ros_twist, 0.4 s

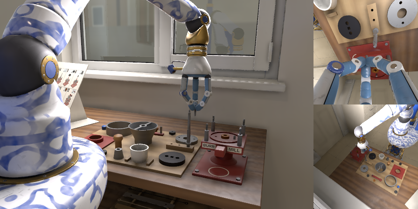R 502 -174 168, -15 -5 -99, 74 -67 -7, 1, tips 0 -8 146, 7 4 145, -8 4 146. Camera -244 -387 352, 89 41 -23, 42 -91 0

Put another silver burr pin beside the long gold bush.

twist: {linear: {x: -0.001, y: -0.115, z: -0.073}, angular: {x: -0.01, y: 0.00, z: -1.59}}
gripper: {position: 0.000}
thumb: {thumb_x: 0.000, thumb_y: 0.000, thumb_z: 0.000}
index: {index_x: 0.000, index_y: 0.000, index_z: 0.000}
middle: {middle_x: 0.000, middle_y: 0.000, middle_z: 0.000}
